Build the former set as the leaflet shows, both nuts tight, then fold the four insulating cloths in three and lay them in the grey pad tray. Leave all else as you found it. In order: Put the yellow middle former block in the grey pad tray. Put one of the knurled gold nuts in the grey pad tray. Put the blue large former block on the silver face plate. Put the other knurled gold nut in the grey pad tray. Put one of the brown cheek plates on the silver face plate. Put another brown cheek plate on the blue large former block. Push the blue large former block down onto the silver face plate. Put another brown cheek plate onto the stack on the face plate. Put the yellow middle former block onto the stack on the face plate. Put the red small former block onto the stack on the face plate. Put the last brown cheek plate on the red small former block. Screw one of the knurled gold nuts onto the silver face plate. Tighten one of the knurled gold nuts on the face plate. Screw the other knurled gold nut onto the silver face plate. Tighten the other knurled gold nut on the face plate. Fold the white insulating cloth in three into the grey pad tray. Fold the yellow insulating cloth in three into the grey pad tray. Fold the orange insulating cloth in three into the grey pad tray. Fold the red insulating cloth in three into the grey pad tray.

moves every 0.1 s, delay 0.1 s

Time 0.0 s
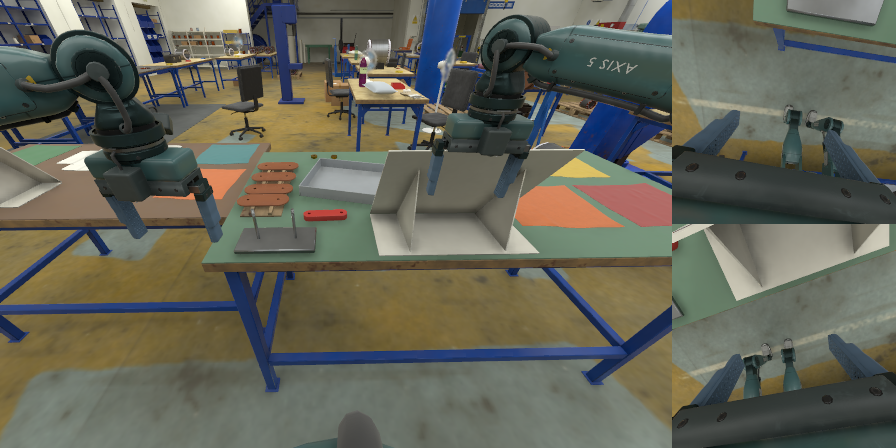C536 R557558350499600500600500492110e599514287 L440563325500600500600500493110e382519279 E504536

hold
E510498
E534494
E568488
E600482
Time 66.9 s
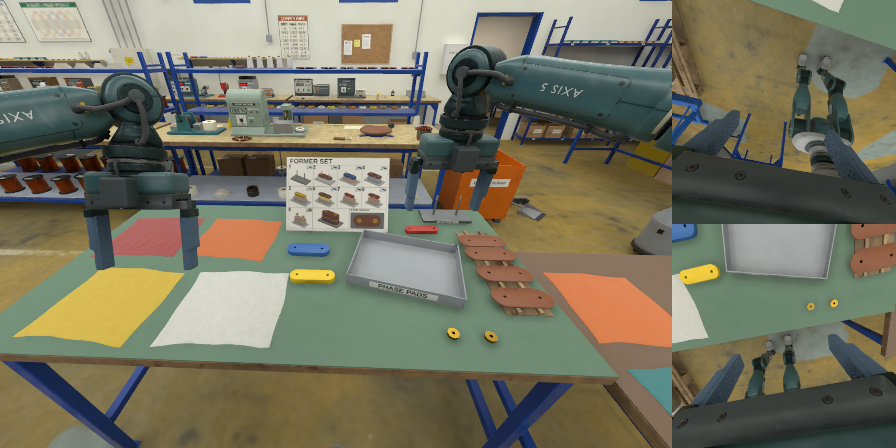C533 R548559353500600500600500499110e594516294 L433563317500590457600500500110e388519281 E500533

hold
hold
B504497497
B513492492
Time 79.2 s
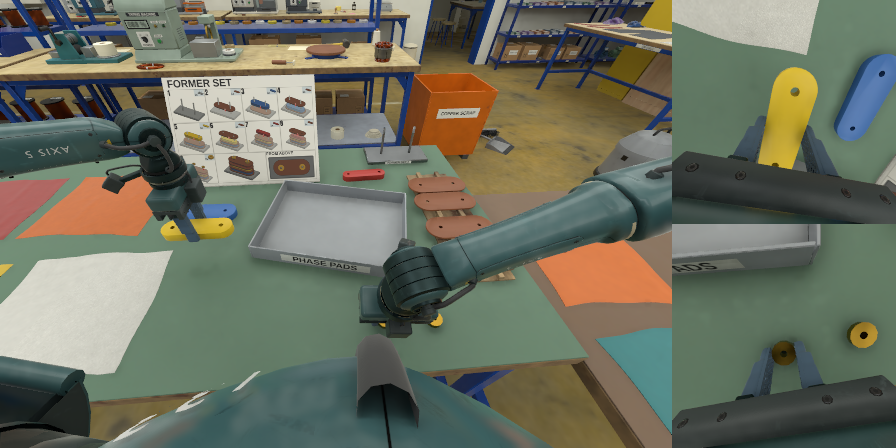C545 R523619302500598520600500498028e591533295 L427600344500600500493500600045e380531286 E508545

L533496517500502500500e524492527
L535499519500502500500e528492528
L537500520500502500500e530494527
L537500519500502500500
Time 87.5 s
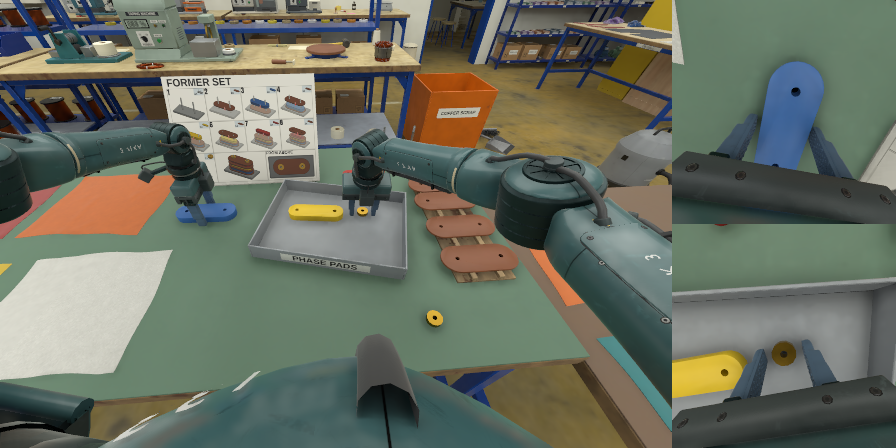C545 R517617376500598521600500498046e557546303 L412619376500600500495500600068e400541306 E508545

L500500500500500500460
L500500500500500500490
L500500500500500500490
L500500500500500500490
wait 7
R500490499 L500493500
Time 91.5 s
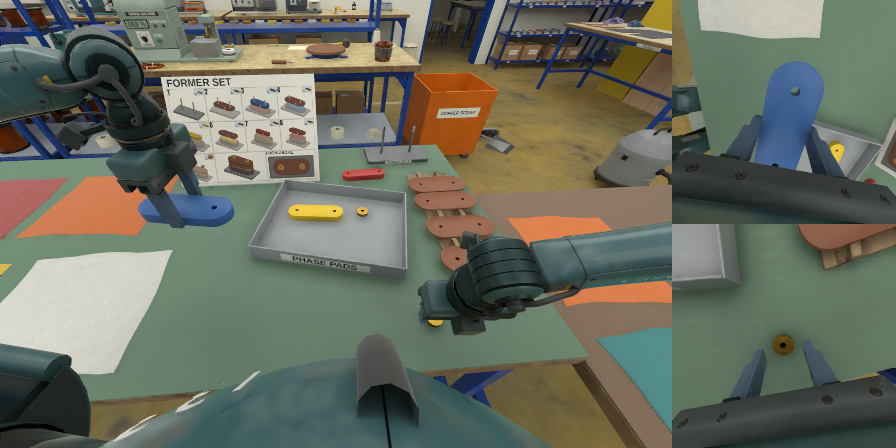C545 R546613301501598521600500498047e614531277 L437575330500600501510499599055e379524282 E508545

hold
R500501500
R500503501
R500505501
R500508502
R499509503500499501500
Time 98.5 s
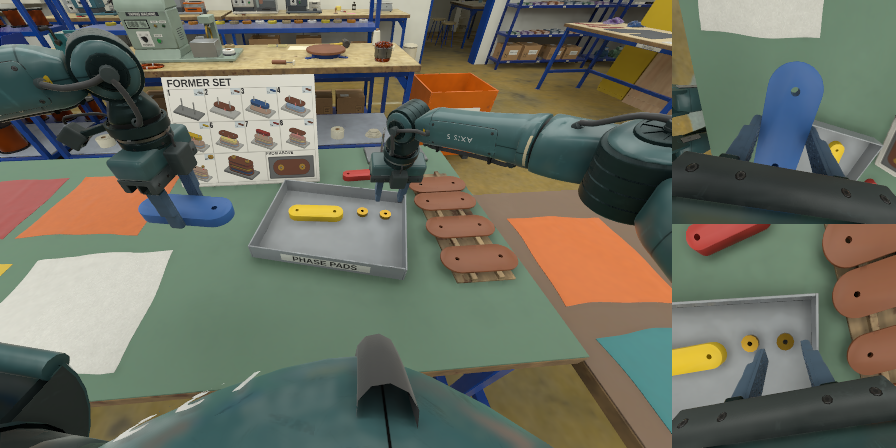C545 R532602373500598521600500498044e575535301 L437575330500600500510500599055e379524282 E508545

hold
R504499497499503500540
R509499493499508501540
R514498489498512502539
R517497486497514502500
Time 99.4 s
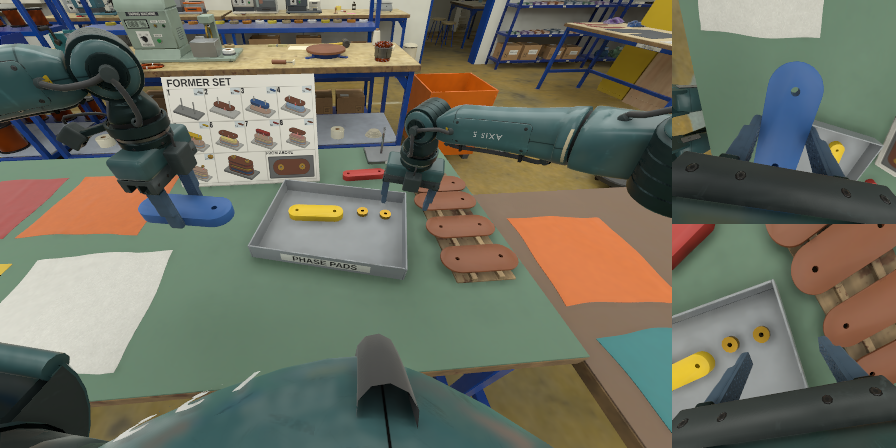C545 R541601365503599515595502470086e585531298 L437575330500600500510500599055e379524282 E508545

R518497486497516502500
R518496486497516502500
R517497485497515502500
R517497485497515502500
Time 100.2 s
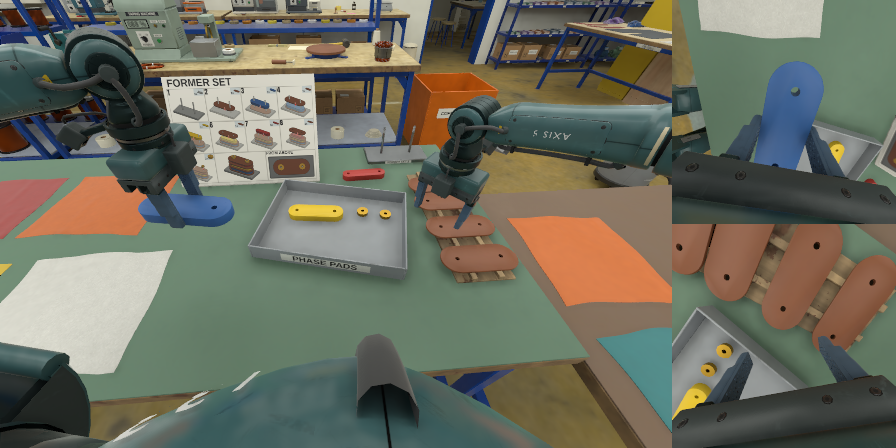C545 R557598352502600506569502428086e599528290 L437575330500600500510500599055e379524282 E508545

R518498485497515502500
R517500486497515501500
R517504486498516501500
R518507487499516501500e514498487
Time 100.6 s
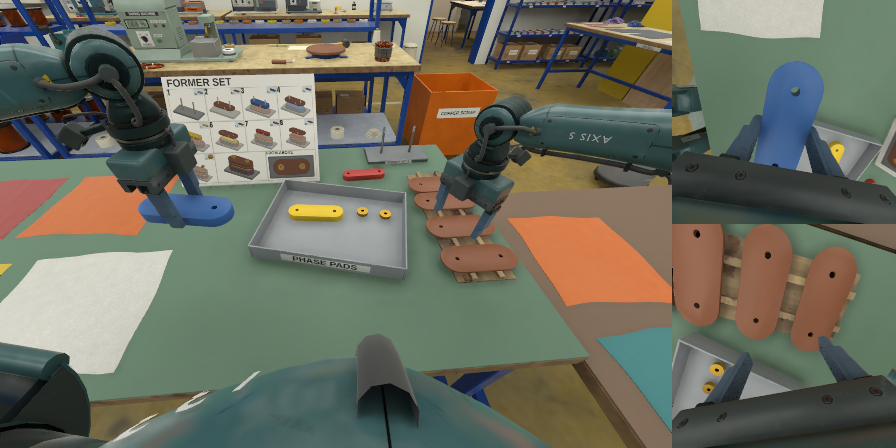C545 R564597346500600501550500414086e606527285 L437575330500600500510500599055e379524282 E508545

R519509487500516500500
R518510487500516500500
R519511487500516500500
R518511488500515500500
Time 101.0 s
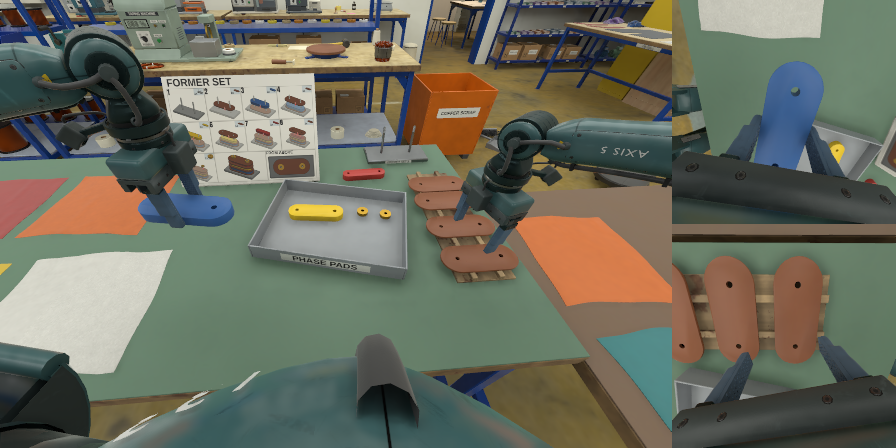C545 R572600341500600500530500405086e613527278 L437575330500600500510500599055e379524282 E508545

R514509490500512500500
R510506493500508500500
R505503496500504500500
hold
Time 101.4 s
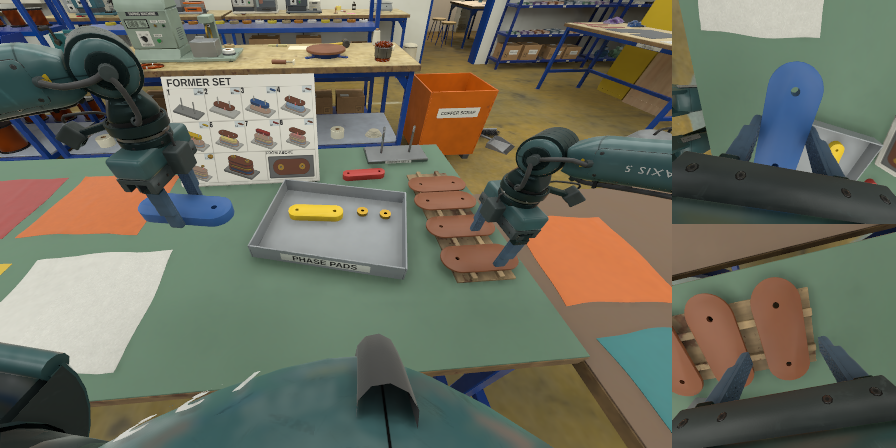C545 R579604336500600500509500400086e617529274 L437574330500600500510500599055e379524282 E508545

hold
hold
R499504501
R499509501
R499514501
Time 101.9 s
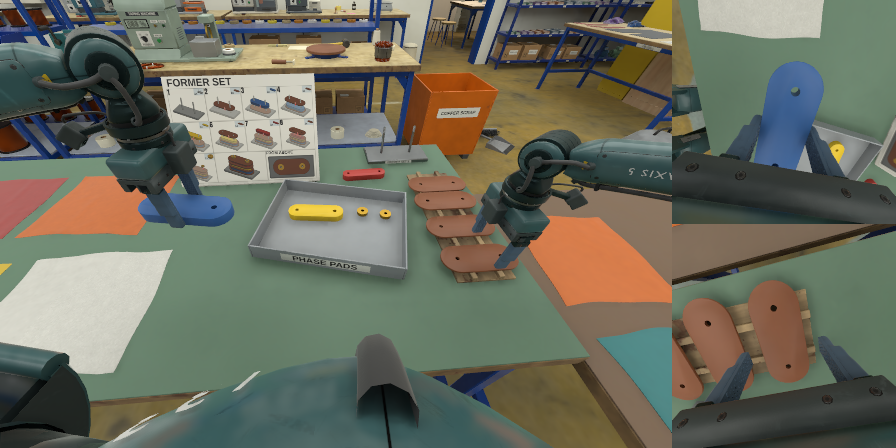C545 R579605335500600500508500400086e617529274 L437574330500600500510500599055e379524282 E508545

R499516501500501499500
R499517501
R498517501500500500500
R499514501
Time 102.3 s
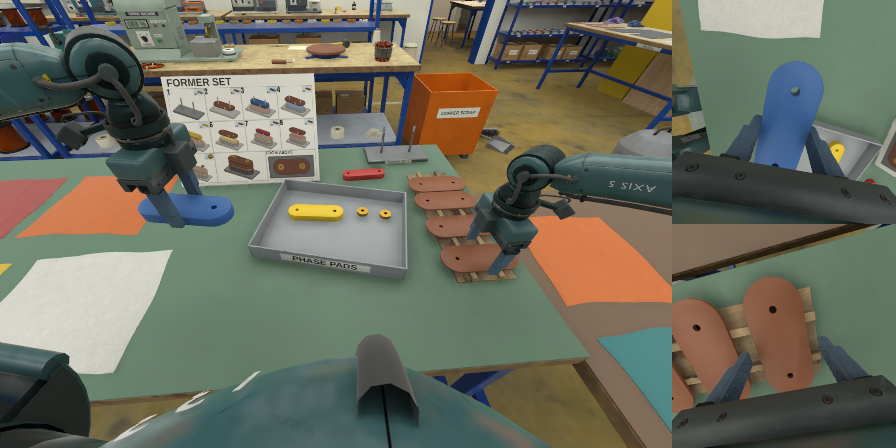C545 R579612336500600500507500400086e616532275 L437574330500600500510500599055e379524282 E508545

R499510501
hold
hold
hold
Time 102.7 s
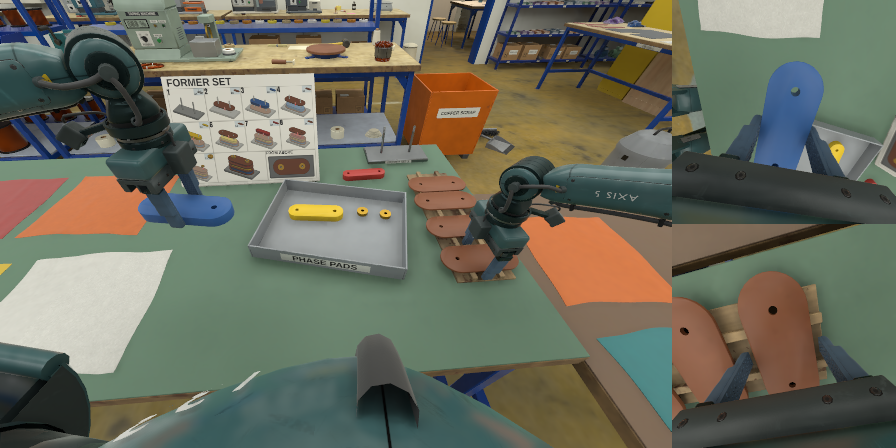C545 R578617336500600500507500400086e615534277 L437574330500600500510500599055e379524282 E508545

R501500499500500500460
R501500499500500500460
R500500499500500500460
R500500500500500500460
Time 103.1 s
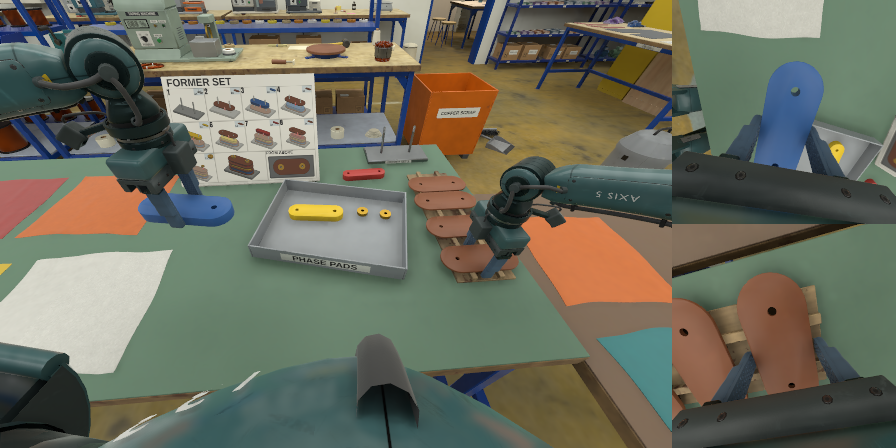C545 R578617336500600500507500400072e616534276 L437574330500600500510500599055e379524282 E508545

R500500500500500500490
R500500500500500500490
R500500500500500500490
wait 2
R500491500
R500481499
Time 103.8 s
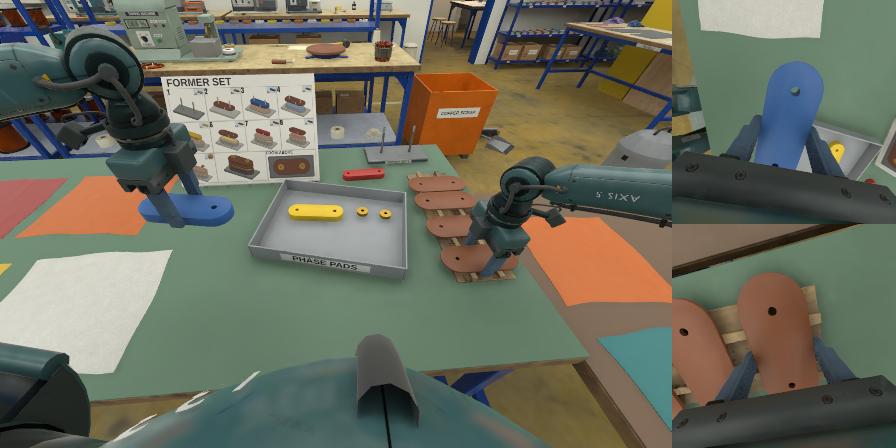C545 R578616336500600500507500400071e616534276 L437575330500600500510500599055e379524282 E508545

R499471498e503484494
R497466497
R495464493500502501500
R493467487499504501500
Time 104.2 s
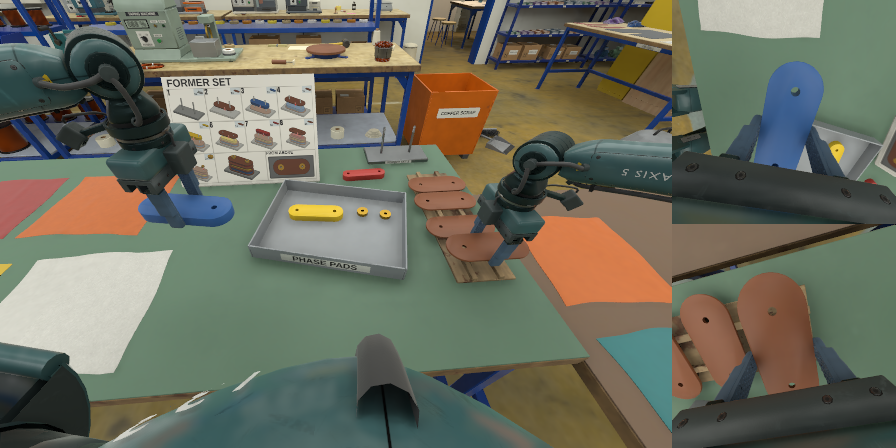C545 R578603335500600500507500400071e617528274 L437575330500600500510500599055e379524282 E508545

R491469482499505500500
R489471480500505500500
R488471479500505500500
R487471478500505500500
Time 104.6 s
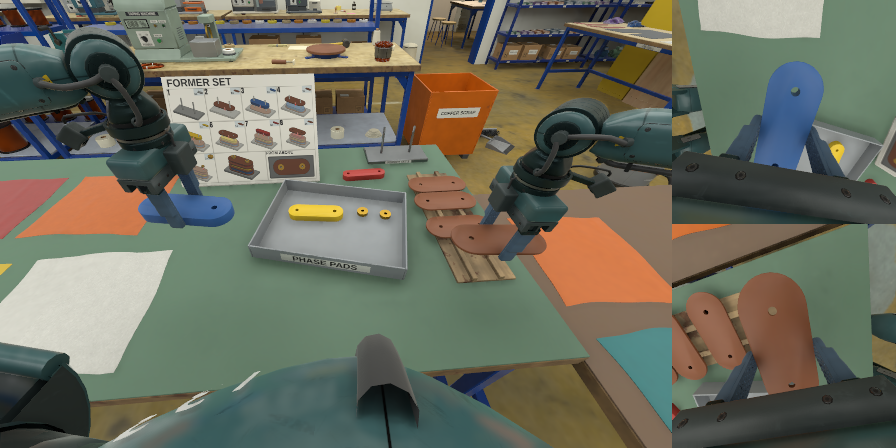C545 R573590327500600500499500400071e620523269 L437575330500600500510500599055e379524282 E508545

R488471478500505500500e503484488
R488472478499505500500
R491478483499504500500
R494486489500503500500
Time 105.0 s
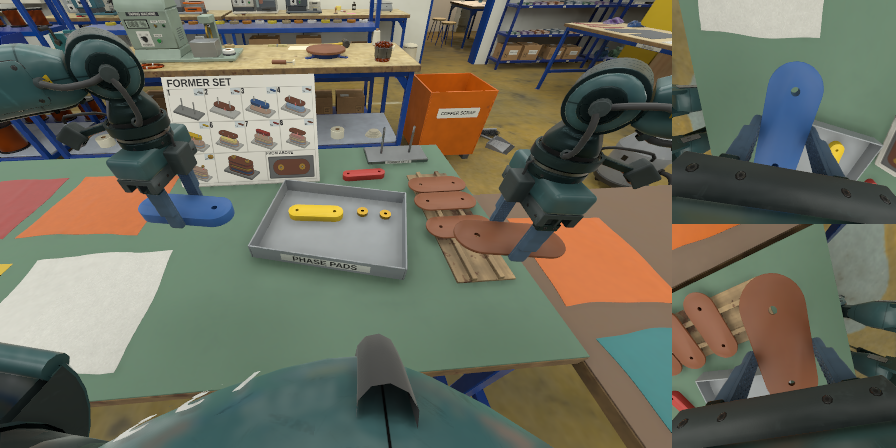C545 R568577317500600500492500400071e621517264 L437575330500600500510500599055e379524282 E508545

R497493494
hold
hold
hold
R500498500 L500498500
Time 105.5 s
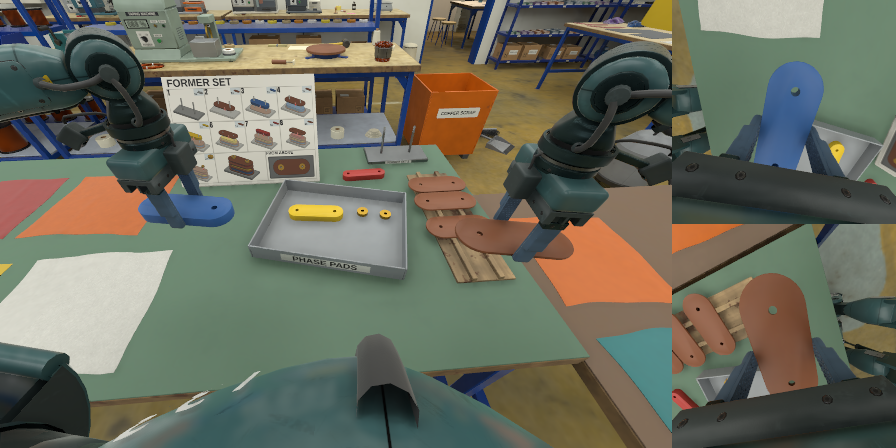C545 R567575315500600500490500401071e621515262 L437575330500600500510500599055e379524282 E508545

R500492500e500493500 L500493500e501492501
R500485500e500485500 L501485500e501484501
R500479500e500480500 L501478500e501479501
R500475500e500478500 L500474500e501478500
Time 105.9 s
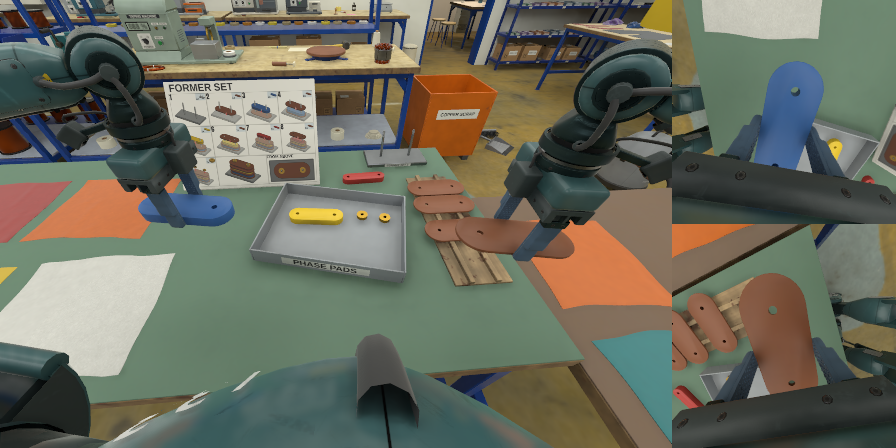C545 R567574315500600500490500401071e621515262 L437574330500600500510500599055e379523282 E508545

R500475500e500478500 L500475500e500478500
R500477500e500478500 L500477500e500478500
R500478500e500478500 L500478500e500478500
R500479500e500478500 L500478500e500479500
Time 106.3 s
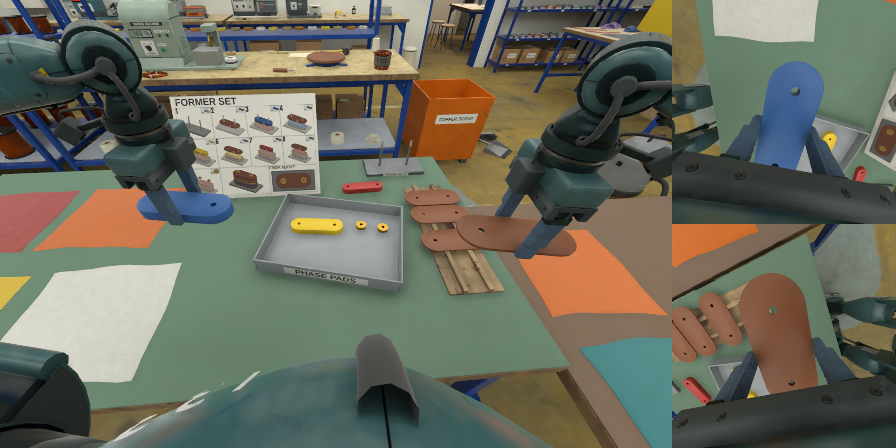C545 R567573315500600500490500401071e621516262 L437573330500600500510499599055e379524282 E508545

R500479500e500478500 L500479500e500479500
R500479500e500478500 L500479500e500478500
R500479500e500479500 L500479500e500478500
R500482500e500480500 L500481500e500479500
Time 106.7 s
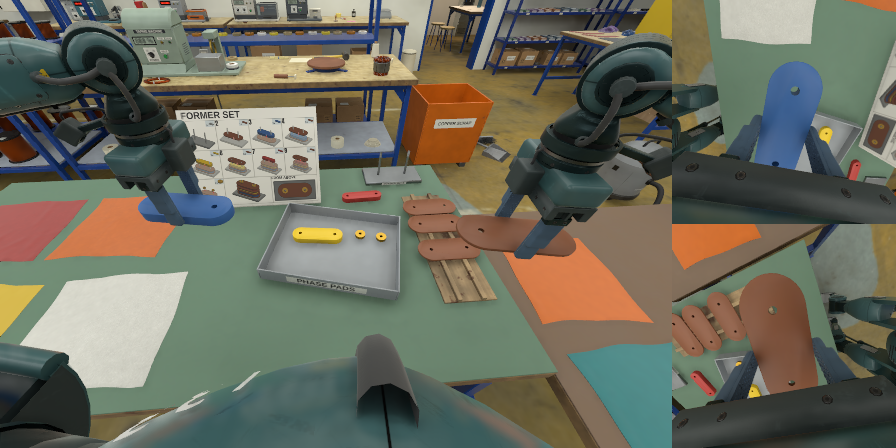C545 R567573315500600500490500401071e621515262 L437573330500600500510500599055e379523282 E508545

R500487500e500483500 L500487500e500483500
L500494500
hold
hold
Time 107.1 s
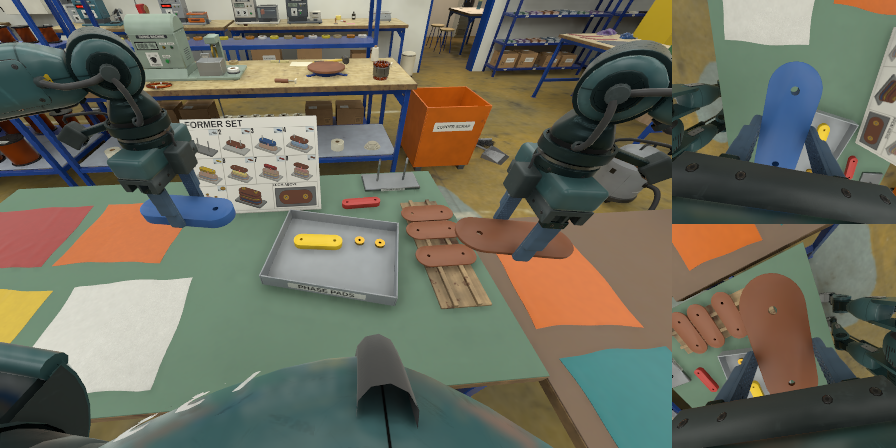C545 R567575315500600500490500401071e621515263 L437575330500600501510499599055e379523282 E508545

hold
hold
E499499
E487491
E472482
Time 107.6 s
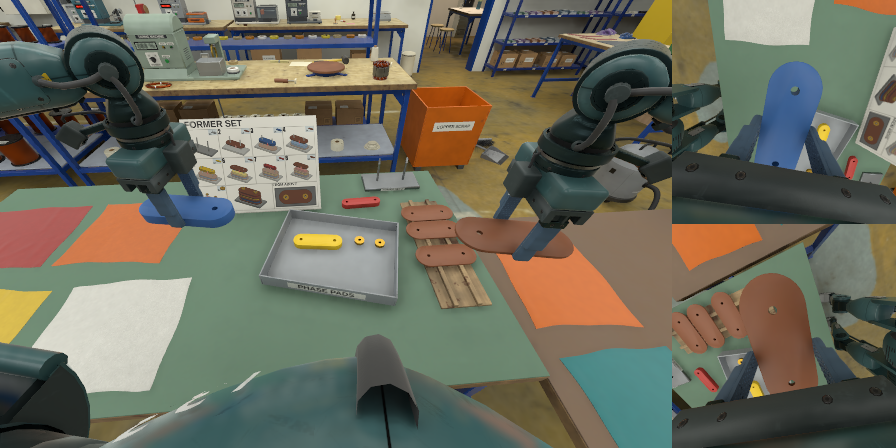C545 R567574316500600500490500400071e621515263 L437574329500600500510500600055e379523281 E508545

E465478
E474484
hold
hold
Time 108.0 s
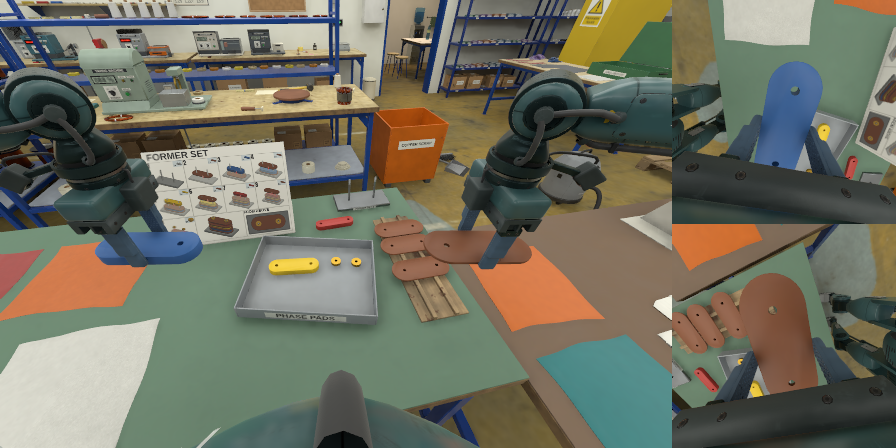C540 R555576322500600500503500400071e616517277 L425576320500600500497500600055e373525265 E501540

hold
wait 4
B499499499
B498496497
B497493495
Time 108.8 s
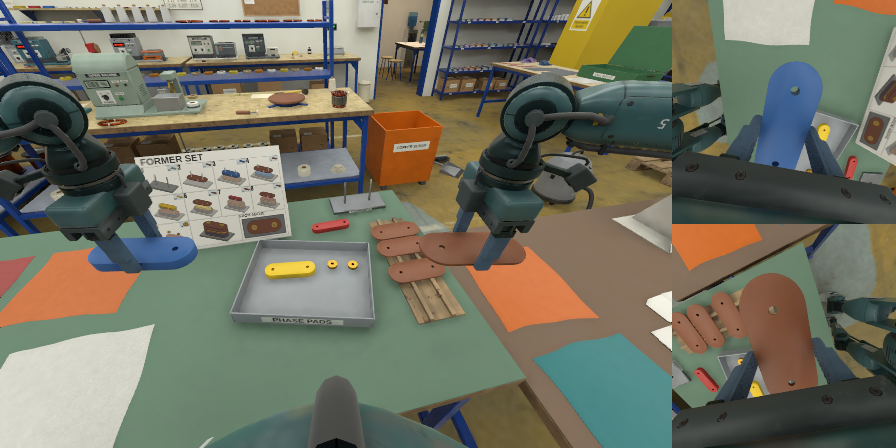C540 R554576323500600500504500400071e615517278 L424576319500600500496500600055e373525264 E500540

L501499499 B496490493
B495488490
B494485488
B493482487
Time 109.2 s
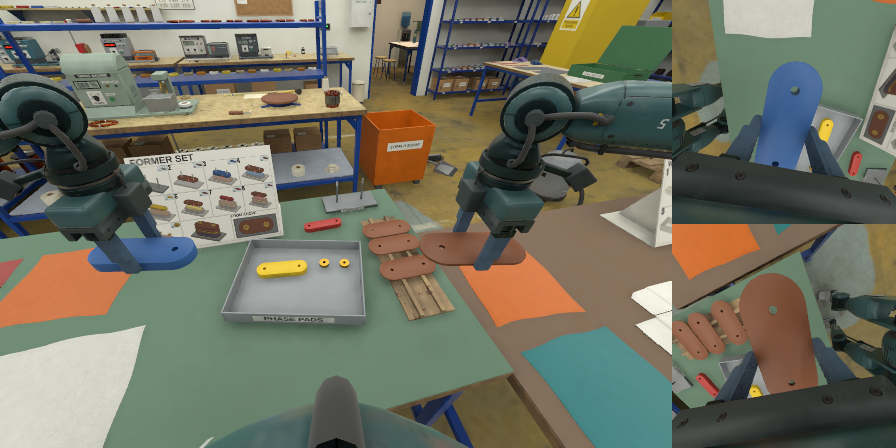C540 R554576323500600500504500400071e615517278 L424576319500600500496500600055e373525264 E500540

B492480485
B491478483
B490476482
B489474480
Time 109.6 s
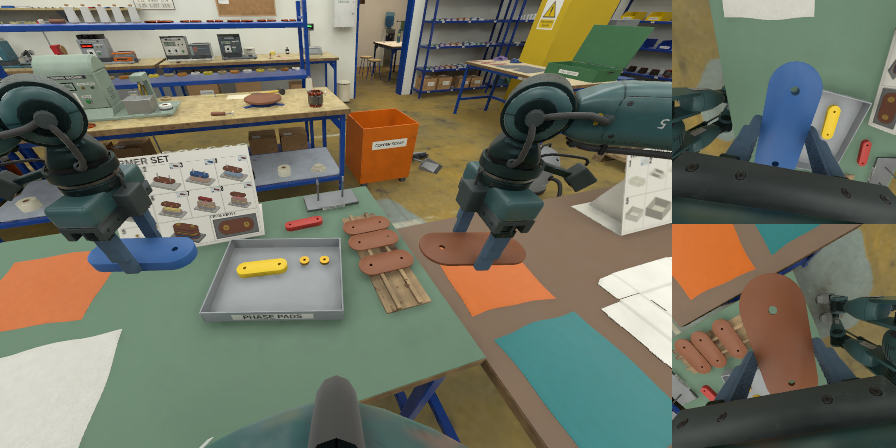C540 R554576323500600500504500400071e615517278 L424576319500600500496500600055e373525264 E500540

B488472479
B488470477
B487468476
B486467475
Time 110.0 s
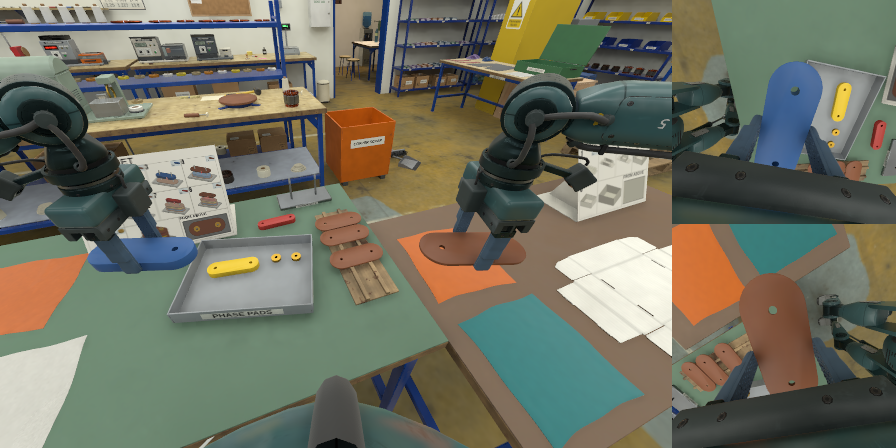C540 R554576323500600500504500400071e615517278 L424576319500600500496500600055e373525264 E500540

B485466474
B485465473
B485463472
B484462471
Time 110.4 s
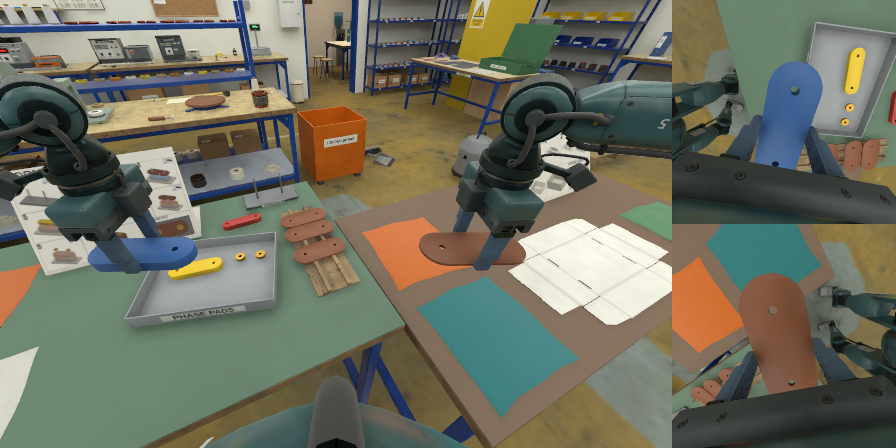C540 R554576323500600500504500400071e615517278 L424576319500600500496500600055e373525264 E500540

B484462471
B484462470
B484462470
B484462471
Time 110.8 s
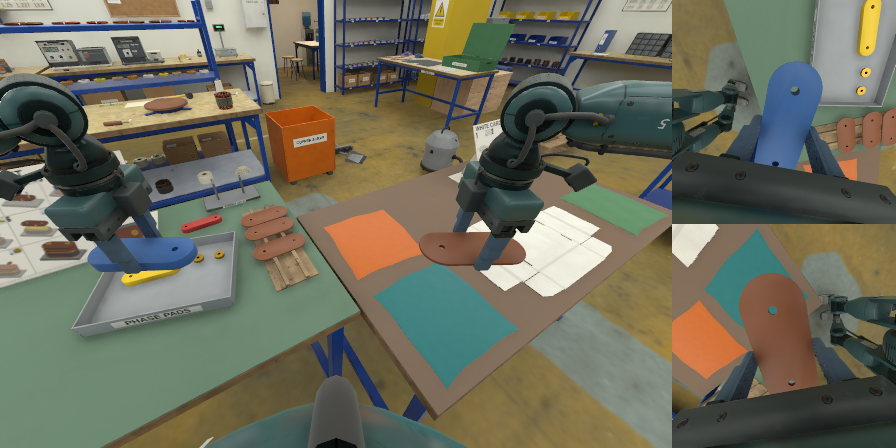C540 R554576323500600500504500400071e618517276 L424576319500600500496500600055e376525265 E500540

B484461471
B484462471
B484462471
B484463472
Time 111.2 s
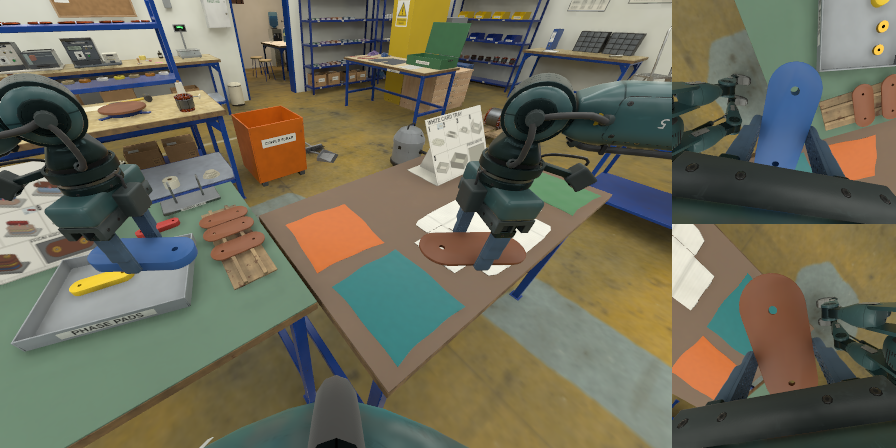C540 R554576323500600500504500400071e615517278 L424576319500600500496500600055e373525264 E500540

B485464473
B485465473
B486467474
B486468475
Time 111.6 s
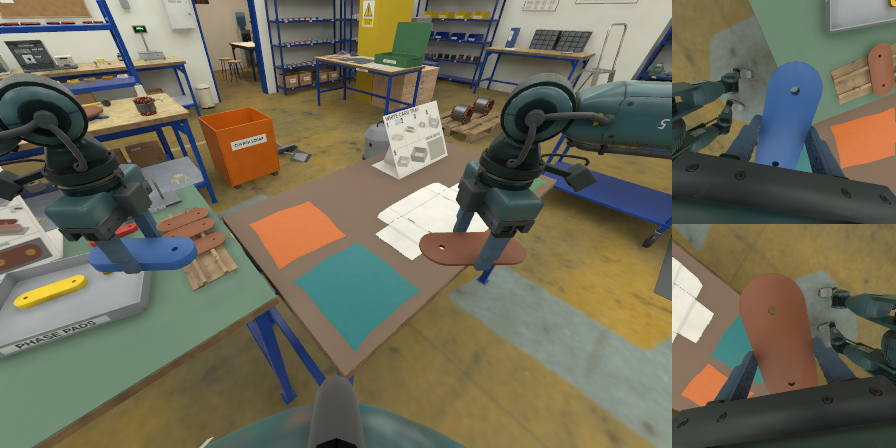C540 R554576323500600500504500400071e615517278 L424576319500600500496500600055e373525264 E500540

B487469477
B488471478
B489472479
B490475481
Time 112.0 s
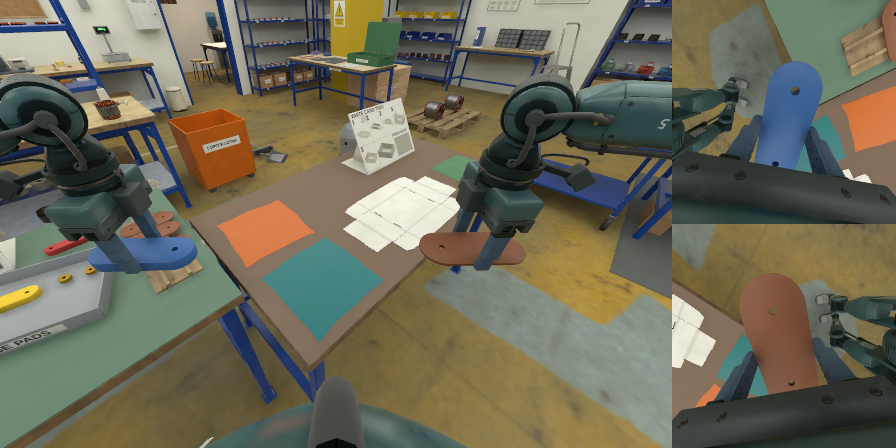C540 R554576323500600500504500400071e615517278 L424576319500600500496500600055e373525264 E500540

B490477482
B491479484
B492481486
B494484488
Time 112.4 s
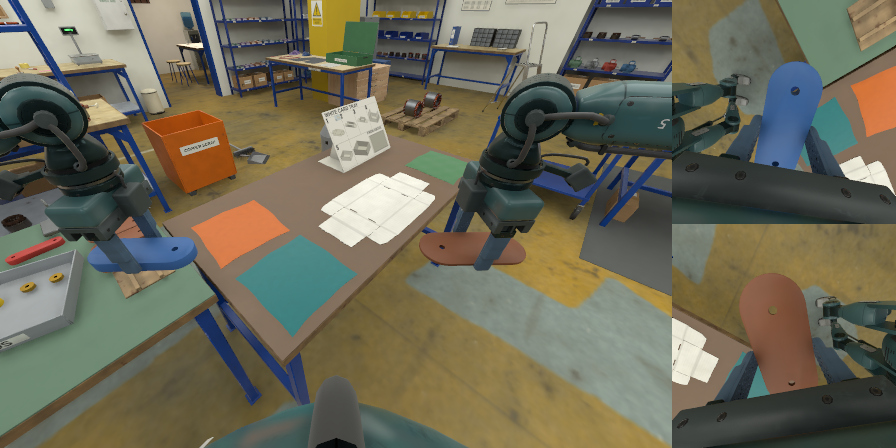C540 R554576323500600500504500400071e615517278 L424576319500600500496500600055e373525264 E500540

B495486489
B496489491
B497492494
B498495496
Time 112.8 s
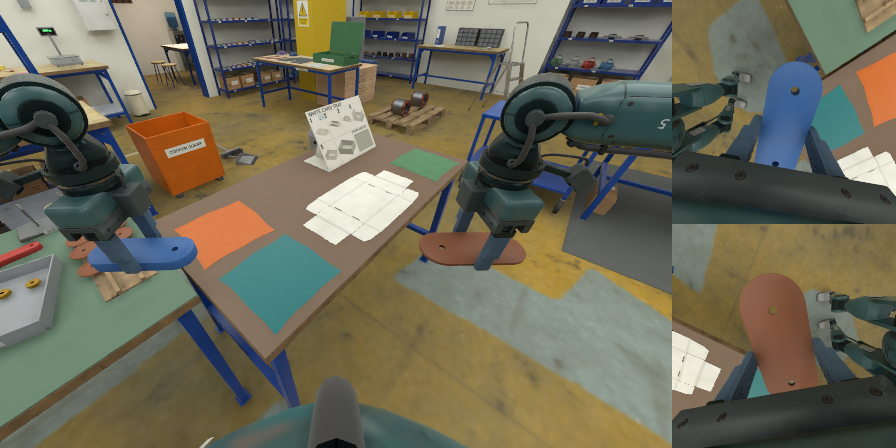C540 R554576323500600500504500400071e615517278 L424576319500600500496500600055e373525264 E500540

B498497498
B500498499
B503498499
B507495497
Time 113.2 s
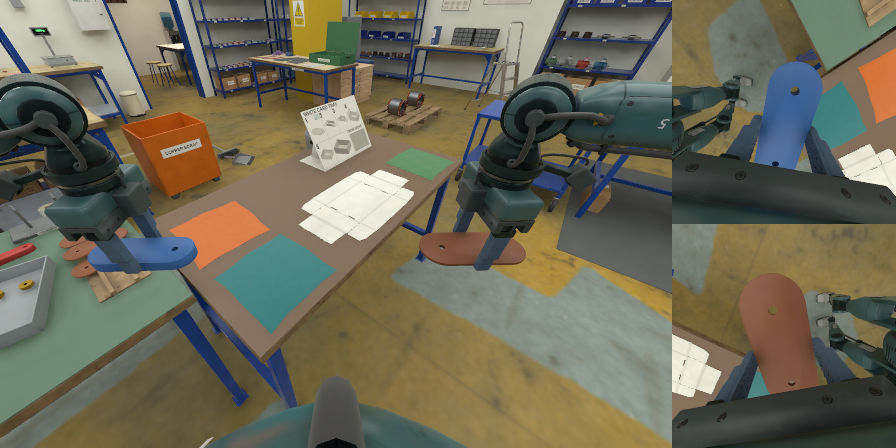C540 R554576323500600500504500400071e615517278 L424576319500600500496500600055e373525264 E500540

B510492495
B513490493
B517487491
B520484490
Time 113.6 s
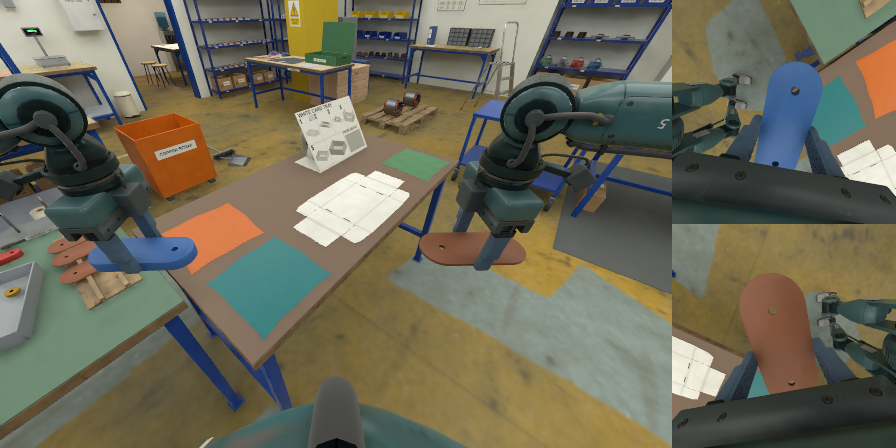C540 R554576323500600500504500400071e615517278 L424576319500600501496499600055e373525264 E500540

B523482489
B526480487
B529478485
B532476484
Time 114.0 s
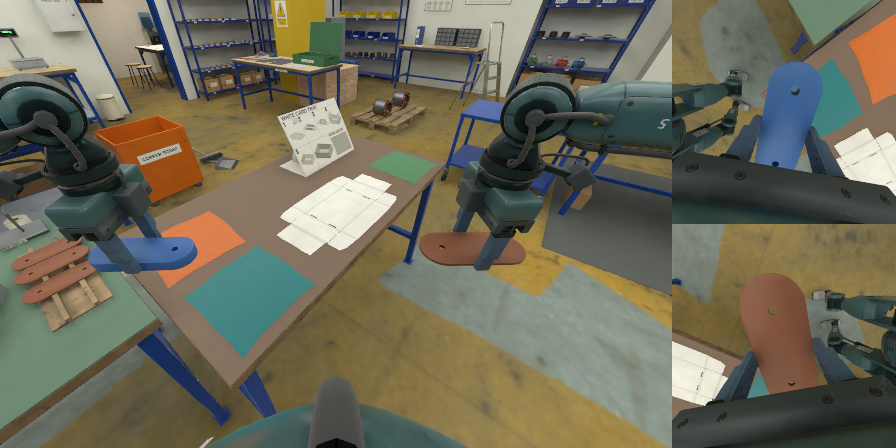C540 R554576323500600500504500400071e615517278 L424576319500600501496499600055e373525264 E500540

B535473483
B536471482
B538470481
B541468479
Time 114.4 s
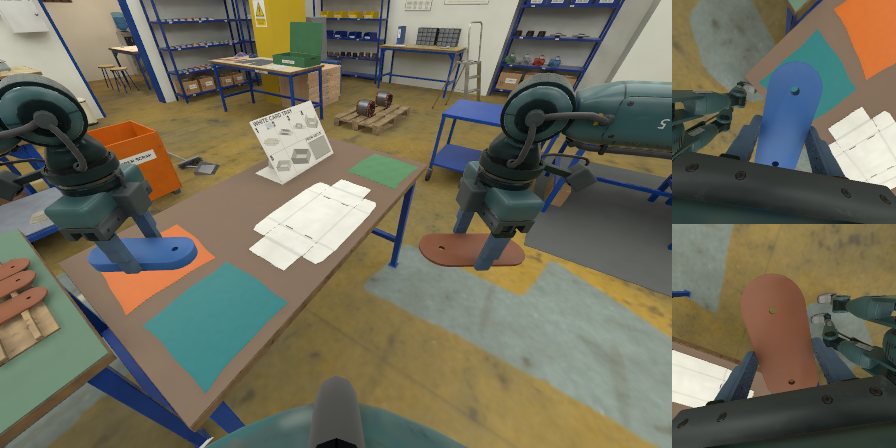C540 R554576323500600500504500400071e615517278 L424576319500600500496500600055e373525264 E500540

R500500500 B543467478
B545465478
B546464477
B547462476
